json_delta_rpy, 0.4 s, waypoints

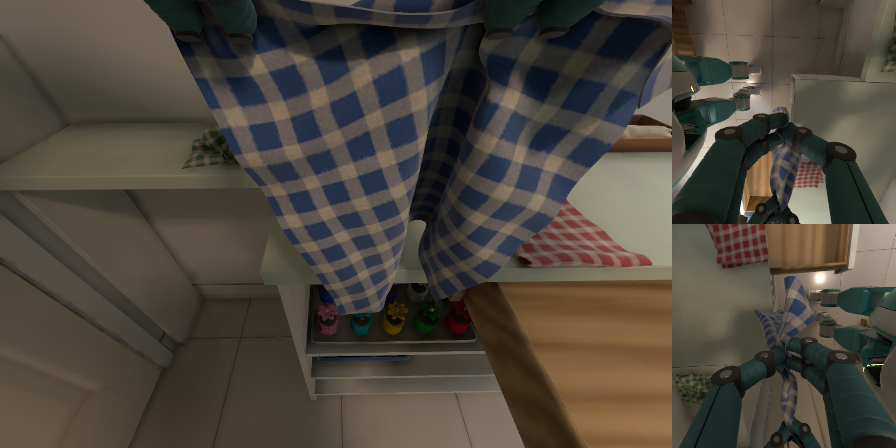R 332 -80 1042, 1 0 -100, -100 0 -1, 0, tips 0 -5 143, 12 7 145, -12 7 145. L 332 53 1040, -1 1 -100, 100 0 -1, 0, tips 0 5 143, 12 -4 145, -12 -5 145. Base. Head 0 44. Camera 190 0 1044, 72 0 -69, 0 -100 0

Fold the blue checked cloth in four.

{"right": {"position": {"x": 0.4, "y": 0.0, "z": -0.1}, "thumb": {"thumb_x": 0.0, "thumb_y": 14.9, "thumb_z": -8.2}, "index": {"index_x": 0.0, "index_y": -12.8, "index_z": -6.0}, "middle": {"middle_x": 0.0, "middle_y": -12.8, "middle_z": -6.2}}, "left": {"position": {"x": 0.2, "y": 0.1, "z": -0.1}, "thumb": {"thumb_x": 0.0, "thumb_y": -14.2, "thumb_z": -7.9}, "index": {"index_x": 0.0, "index_y": 11.2, "index_z": -5.2}, "middle": {"middle_x": 0.0, "middle_y": 12.3, "middle_z": -6.2}}, "base": {"forward": -0.1, "left": 0.0, "turn_left": 0.0}}
